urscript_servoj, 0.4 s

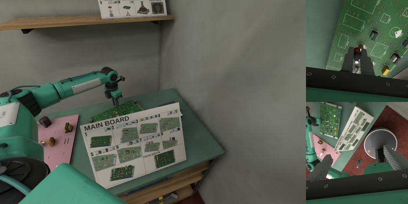R joints 146 5 -94 61 -38 103 -111, 459 75 1499, 8 18 -98, -4 -98 -19, 110. L joints 63 68 -69 85 80 -85 0, 587 536 886, -1 0 -100, -27 -96 0, 14. Torso joints 643. Base. Camera 130 41 1443, 68 35 -65, 45 -89 0
servoj([2.5517, 0.0810, -1.6493, 1.0668, -0.6668, 1.8011, -1.9403]) # right
rq_move(0) # right
servoj([1.1012, 1.1785, -1.2040, 1.4754, 1.3995, -1.4898, -0.0060]) # left
rq_move(222) # left
set_torso([0.643])
set_base([0.000, 0.000, 0.0000])

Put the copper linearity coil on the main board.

servoj([2.5525, 0.0797, -1.6486, 1.0666, -0.6660, 1.8010, -1.9390]) # right
servoj([1.1075, 1.0071, -1.2080, 1.4033, 1.3287, -1.4950, 0.1496]) # left
rq_move(238) # left
